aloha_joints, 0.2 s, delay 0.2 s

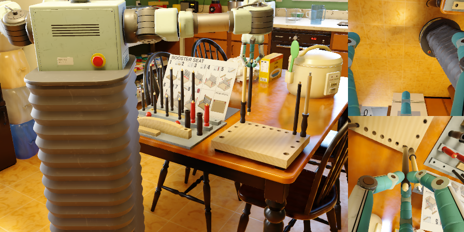R joints 66 94 -61 93 -126 115 91, 324 -619 333, 0 0 -100, 65 76 0, 7, tips 0 -12 145, 9 5 145, -12 7 146. L joints 114 42 -98 91 -114 122 -83, 511 253 465, 0 0 -100, 0 -100 0, 142, tips 0 82 147, 71 -41 147, -71 -41 147. Torso joints 471. Base. Camera -1242 -328 712, 93 2 -36, 2 -100 -2
[1.997, 0.741, -1.708, 1.588, -1.988, 2.127, -1.455, 1.00, 0.000, 0.082, 0.147, 0.071, -0.041, 0.147, -0.071, -0.041, 0.147, 1.144, 1.649, -1.073, 1.622, -2.201, 2.008, 1.593, 0.05, 0.000, -0.012, 0.145, 0.009, 0.005, 0.145, -0.012, 0.007, 0.146, 0.471, 0.000, 0.000, 0.000]

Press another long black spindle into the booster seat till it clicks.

[1.999, 0.745, -1.707, 1.595, -1.988, 2.128, -1.452, 1.00, 0.000, 0.082, 0.147, 0.071, -0.041, 0.147, -0.071, -0.041, 0.147, 1.089, 1.618, -1.136, 1.566, -2.137, 1.841, 1.648, 0.07, 0.000, 0.007, 0.134, -0.015, -0.009, 0.127, 0.012, -0.007, 0.128, 0.471, 0.000, 0.000, 0.000]
